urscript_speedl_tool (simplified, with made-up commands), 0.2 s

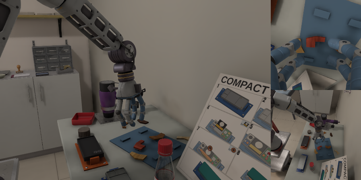R -14 325 753, 14 99 -9, 52 1 85, 48, tips 18 -34 146, 18 30 146, -18 30 146, -18 -30 146. Base. Camera 436, 0 27 96, 100 1 0

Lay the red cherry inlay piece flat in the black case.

speedl(in_tool([-0.121, -0.015, 0.161, 0.05, -0.03, 0.29]), a=5)
rq_move(163)
set_thumb([0.000, -0.011, 0.004])
set_index([0.000, 0.017, 0.005])
set_middle([0.000, 0.017, 0.005])
set_ring([0.000, -0.017, 0.005])
set_base([0.000, 0.000, 0.00])
